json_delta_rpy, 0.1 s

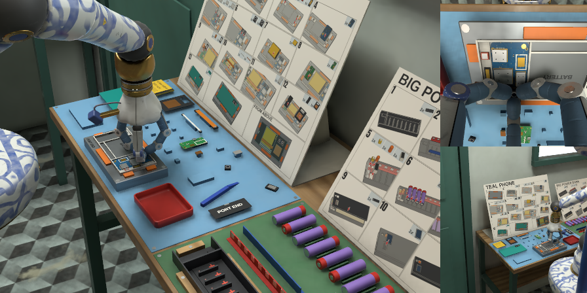R 421 -76 30, 1 0 -100, 50 87 1, 8, tips 0 -11 133, 11 6 133, -11 6 133. Base. Camera 40 -1073 717, 42 74 -53, 87 -49 0

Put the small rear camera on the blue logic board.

{"arm": {"grip": 0.08, "thumb": {"thumb_x": 0.0, "thumb_y": -1.2, "thumb_z": 0.0}, "index": {"index_x": 1.1, "index_y": 0.4, "index_z": -0.1}, "middle": {"middle_x": -1.1, "middle_y": 0.4, "middle_z": -0.1}}}
